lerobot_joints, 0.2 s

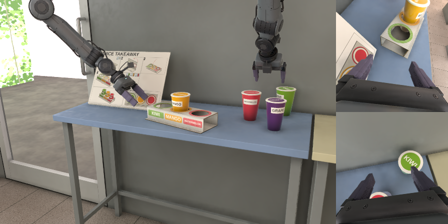R joints 44 65 -101 84 4 -7 -102, 471 -414 165, 59 20 -78, 33 -95 0, 94. L joints -37 12 -20 86 -28 -9 151, 127 24 69, 31 -68 -67, -91 -41 0, 94. Torso joints 687. Base. Camera -711 -1023 411, 67 69 -29, 71 -70 -3
{"right_j1.pos": 43.8, "right_j2.pos": 65.0, "right_j3.pos": -101.0, "right_j4.pos": 83.7, "right_j5.pos": 3.8, "right_j6.pos": -6.7, "right_j7.pos": -101.5, "right_grip.pos": 100, "left_j1.pos": -37.0, "left_j2.pos": 11.9, "left_j3.pos": -20.2, "left_j4.pos": 86.4, "left_j5.pos": -28.1, "left_j6.pos": -8.6, "left_j7.pos": 150.6, "left_grip.pos": 100, "t1.pos": 687.0, "forward.pos": 0.0, "left.pos": 0.0, "turn_left.pos": 0.0}

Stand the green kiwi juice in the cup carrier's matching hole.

{"right_j1.pos": 45.6, "right_j2.pos": 60.5, "right_j3.pos": -99.7, "right_j4.pos": 72.2, "right_j5.pos": -0.1, "right_j6.pos": 0.5, "right_j7.pos": -100.7, "right_grip.pos": 100, "left_j1.pos": -37.0, "left_j2.pos": 12.0, "left_j3.pos": -20.2, "left_j4.pos": 86.4, "left_j5.pos": -28.2, "left_j6.pos": -8.6, "left_j7.pos": 150.7, "left_grip.pos": 100, "t1.pos": 687.0, "forward.pos": -0.1, "left.pos": -0.1, "turn_left.pos": 0.0}
